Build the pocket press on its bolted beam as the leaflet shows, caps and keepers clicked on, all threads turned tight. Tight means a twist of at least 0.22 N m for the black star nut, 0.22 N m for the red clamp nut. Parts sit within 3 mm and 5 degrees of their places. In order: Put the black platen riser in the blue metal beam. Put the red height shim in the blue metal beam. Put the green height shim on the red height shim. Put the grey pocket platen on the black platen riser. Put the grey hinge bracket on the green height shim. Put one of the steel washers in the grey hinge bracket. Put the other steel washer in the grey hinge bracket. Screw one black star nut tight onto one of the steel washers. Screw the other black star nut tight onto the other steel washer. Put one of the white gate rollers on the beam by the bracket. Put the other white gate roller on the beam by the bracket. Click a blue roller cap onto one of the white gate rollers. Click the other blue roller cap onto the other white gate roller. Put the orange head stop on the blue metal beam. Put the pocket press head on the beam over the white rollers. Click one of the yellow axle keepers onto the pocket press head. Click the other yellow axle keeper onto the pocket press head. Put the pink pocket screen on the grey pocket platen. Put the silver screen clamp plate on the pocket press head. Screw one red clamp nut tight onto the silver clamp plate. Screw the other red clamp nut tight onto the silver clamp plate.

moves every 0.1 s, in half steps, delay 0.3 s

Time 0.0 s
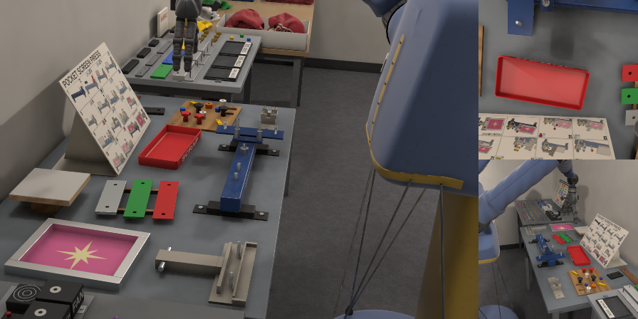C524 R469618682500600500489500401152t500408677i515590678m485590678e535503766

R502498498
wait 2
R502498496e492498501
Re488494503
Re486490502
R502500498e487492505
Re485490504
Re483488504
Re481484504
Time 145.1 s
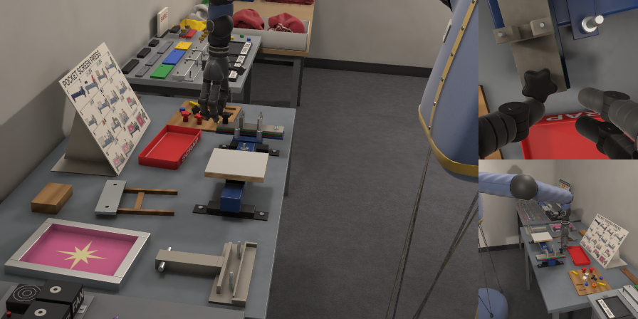C524 R491666701500600500461500408035t500471676i515529678m485529678e576544758

Rt500505499
Rt500505499
hold
hold
hold
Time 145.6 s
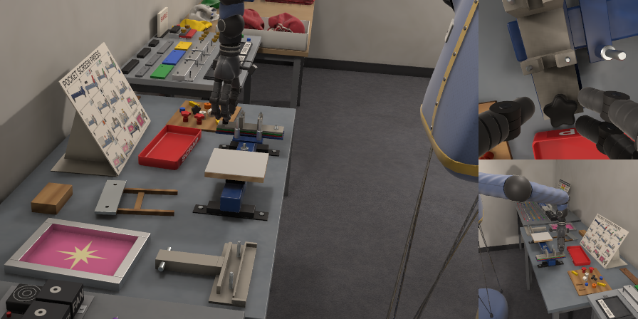C524 R498665703500600500460500408040t500466677i515529678m485529678e581544760

hold
R502496498
hold
hold
R498492498500460500500
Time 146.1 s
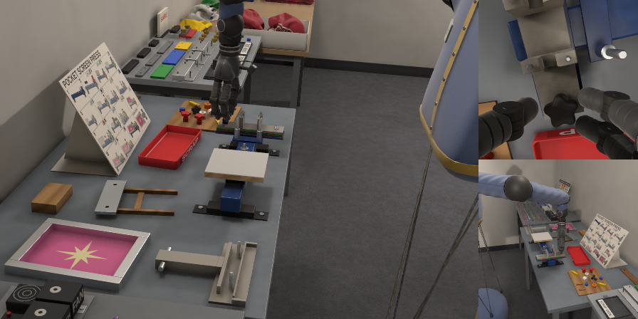C524 R498665703500600500460500408037t500469677i515529678m485529678e581544760

R496488498502418502500e494488495
R498490496502400502500e498484498
R500494496500400500500e494490495
R500496498500400500500
R500496498502400500500
R500496496502400500500e494490497
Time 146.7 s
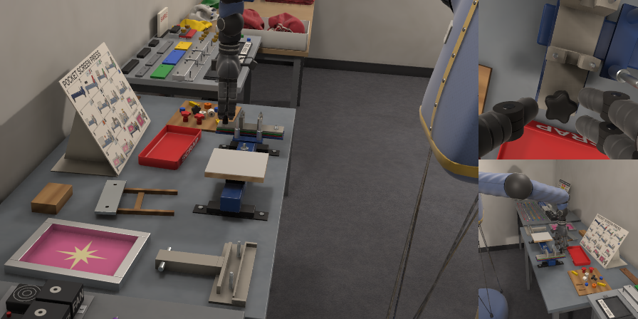C524 R497664703500600500514500401037t500469677i515529678m485529678e581542760

R500496496500400500500
R500496496500400500500
R502498496502400500500e494492495
R500496496502400500500
R502496496500400500500e498486498
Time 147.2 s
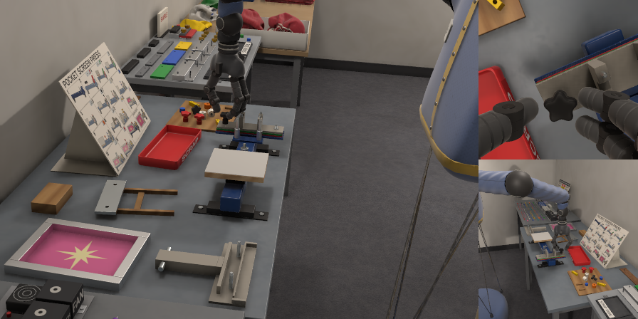C524 R497664703500600500587500450037t500469677i515529678m485529678e580539759

R502496496500400500500
R502498496500400500500
R502498496500400500500
R502496496500400500500e498488498
R504498496502410500500
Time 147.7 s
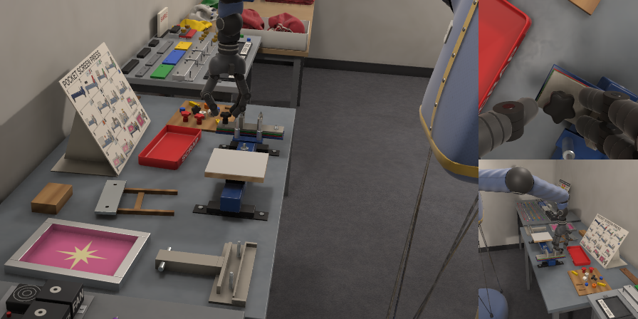C524 R497664702500600500592500538037t500469677i515529678m485529678e579536759

R502502496502448500500
R502506496500482500500t500505500i500494500m500495500
hold
Rt500505500i500494500m500494500
Rt500505500i500494500m500494500
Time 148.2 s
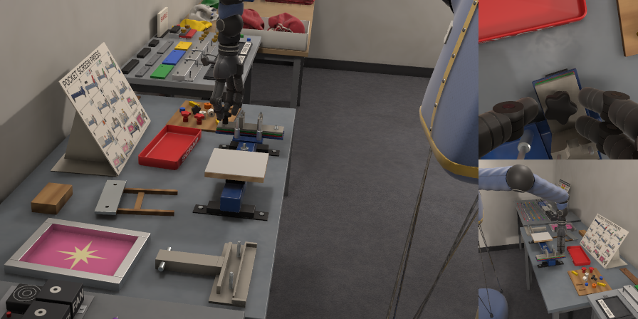C524 R497665702500600501547499588037t500469677i515528678m485529678e578534758

R502496498t500505500i500494500m500495500
Rt500505500i500499500m500494500
Rt500503499i500497499m500498499
Rt500513495i500489496m500490496
Rt500521491i500482493m500484493
hold
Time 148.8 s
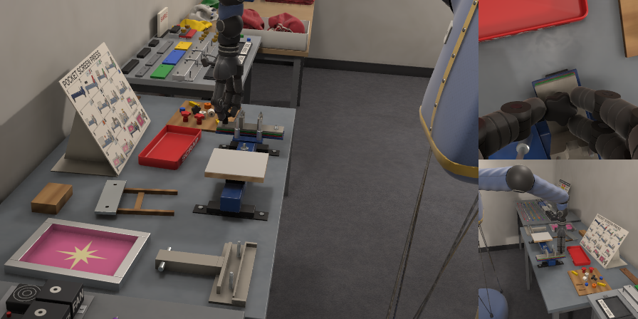C524 R497665702500600500547500588023t500476677i515521679m485521679e578534758

Rt500521492
Rt500520492
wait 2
R500496498500540500500
R500496498500580500500e504512504
R500496500500598502500t500521491i500482493m500483494
R500496500500598502500t500524489i500480492m500481493e506514505
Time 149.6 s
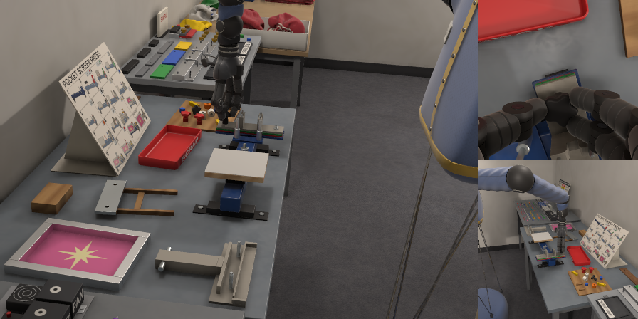C524 R497666702500600500549500587019t500478676i515520678m485520678e578534758

R502496500500600500500t500527488i500478491m500479492
R502496500500600500500t500528487i500477491
R502496500500598500500e506512505
R502494500500598500500
R502496500500598500500
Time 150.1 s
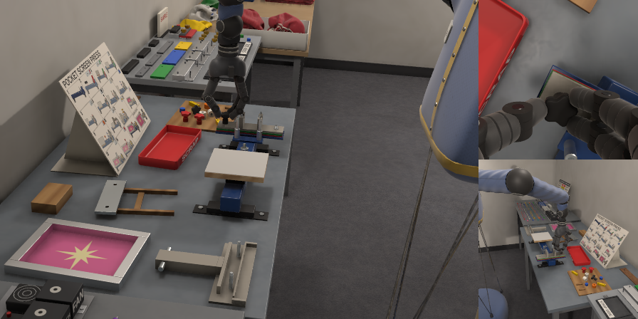C524 R497666702500600500598500518019t500478676i515519678m485519678e579537759

R502496500500600500500e506512505
R504494500500600502500
R504496500500598500500
R504496498500598500500e506510505
R504496498500600500500
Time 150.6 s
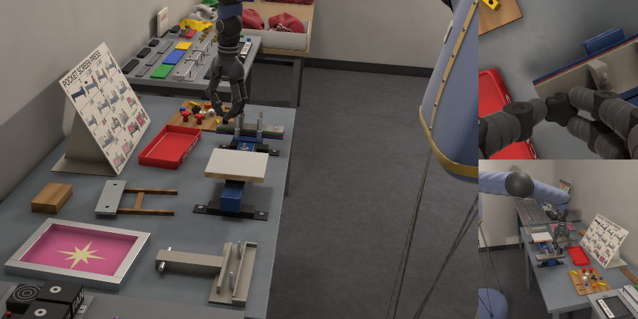C524 R497666703500600500575500434019t500478676i515519678m485519678e580541759

R504496498500600500500
R504496498500598500500e504512502
R504496498500598500500
R504496496500598500500
R504496496500598500500e500510500
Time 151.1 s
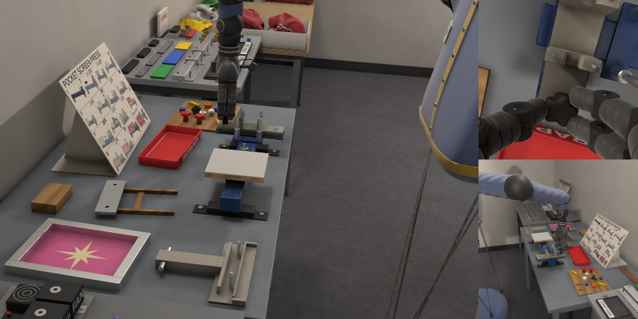C524 R497666703500600500495500400019t500478676i515519678m485519678e581544760

R504496496500600500500
R502496496500600500500
R502496496500600500500
R502496496500598500500e500504500
R502496496500598500500
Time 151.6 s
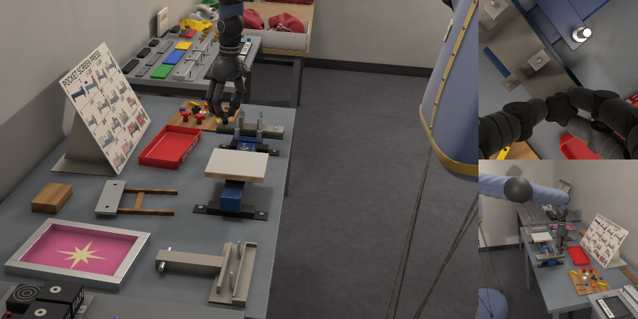C524 R498666703500600500419500441019t500478676i515520678m485520678e582546761

R502496496500598500500
R502496496500598500500
R502496496500574500500e502504502
R502496498500536500500
hold
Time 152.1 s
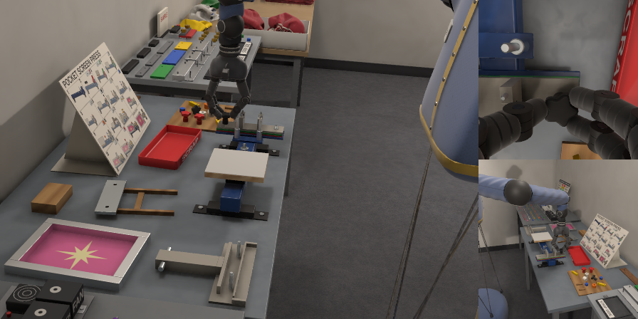C524 R498666703500600500403500526019t500478676i515520678m485519678e582548761

hold
R502496498500500500500t500520492i500483494m500484494
Rt500506498i500495499m500495499
Rt500499500i500501500m500501500
Rt500498500i500502500m500502500
R502496498t500497500i500503500m500503500
Rt500496500i500505500m500505500
Rt500493500i500508500m500508500
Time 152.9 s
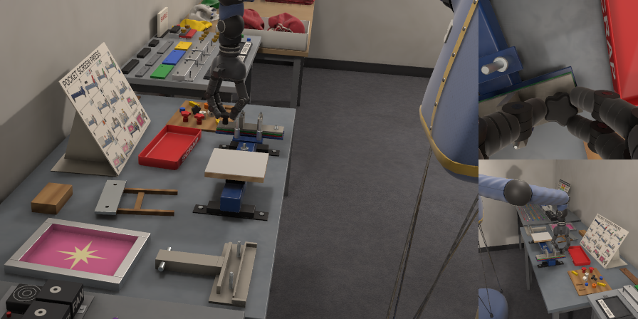C524 R498666702500600500413500549021t500477677i515521679m485520678e582548761

Rt500496500i500507499m500506500
Ri500503499
hold
R500496498500490500500
R502492498500456500500
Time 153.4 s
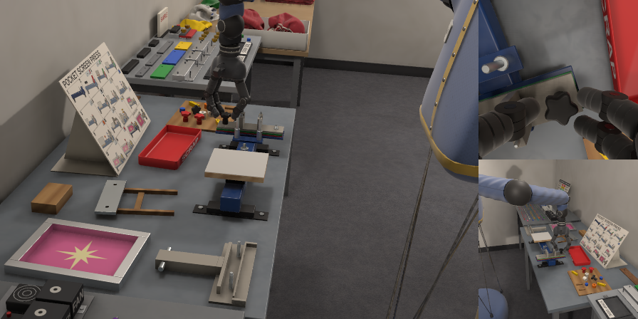C524 R498666703500600500413500549036t500470677i515529679m485528678e582548761

R502488498500420500500
R502490498502402500500e502490502
R502494498502400500500e496490498
R502496498500400500500
R500496500500400500500e500494500
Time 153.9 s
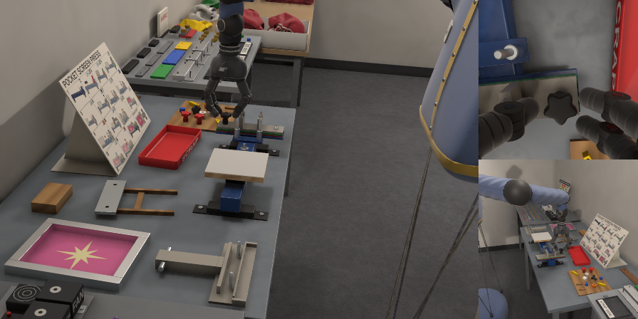C524 R498665703500600500402500521037t500470677i515529678m485529678e582548761

R500496500500400500500
R500496498502400500500
R502498498502398500500e496492498
R502498498502398500500
R500496500500400500500
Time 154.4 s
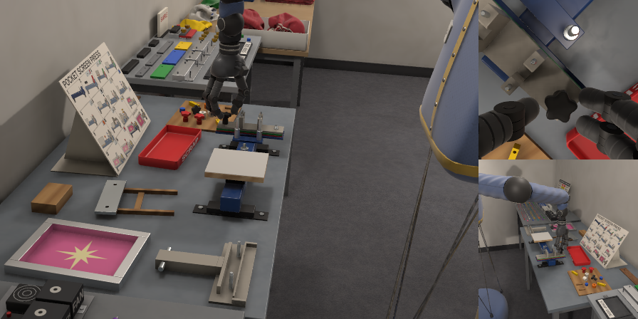C524 R497664703500600500423500436037t500470677i515529678m485529678e582545761

R500496498500400500500e494492495
R500496498500400500500
R500496496502400500500
R500496498502400500500e492490495
R500498496500398500500
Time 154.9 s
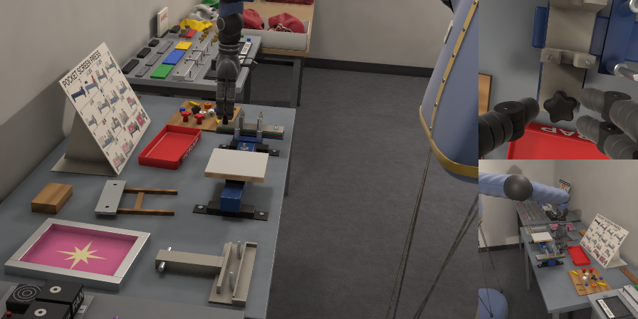C524 R497664703500600500504500400037t500470677i515529678m485529678e581543760

R500496496500398500500
R500498496500400500500e496490498
R500496496500400502500
R500496496502400502500
R502496496502400500500e496490498
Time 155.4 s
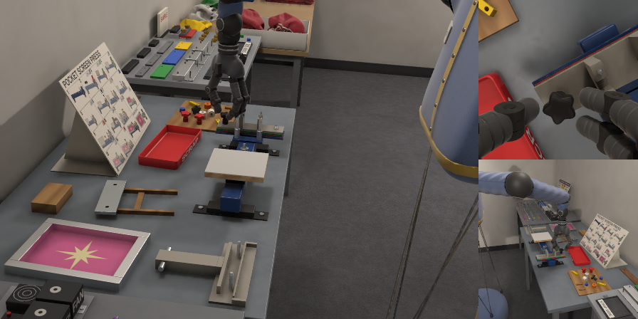C524 R497664703500600500582500443037t500470677i515529678m485529678e580540760

R502496496500400500500
R502496496500400500500
R504498496502400500500e496492498
R502496496502400500500
R502496496500400500500e498486498
